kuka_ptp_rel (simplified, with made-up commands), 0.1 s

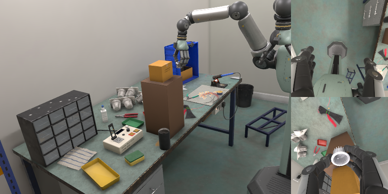R joints 153 12 100 86 65 52 87, 377 -648 411, 17 -4 -98, 24 97 0, 34, tips 0 -25 145, 23 20 146, 0 27 147, -23 21 146. L joints 162 -16 -142 66 -65 91 -114, 484 -30 516, 0 0 -100, 0 -100 0, 126, tips 0 76 145, 23 -74 147, 0 -74 147, -23 -74 147. Torso joints 657. Camera 1613 308 870, -63 -67 -40, -69 71 -10

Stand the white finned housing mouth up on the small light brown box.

R: PTP_REL {A1 2.37, A2 1.78, A3 3.29, A4 -4.97, A5 -0.56, A6 4.84, A7 5.54}
R: GRIP(18.5)
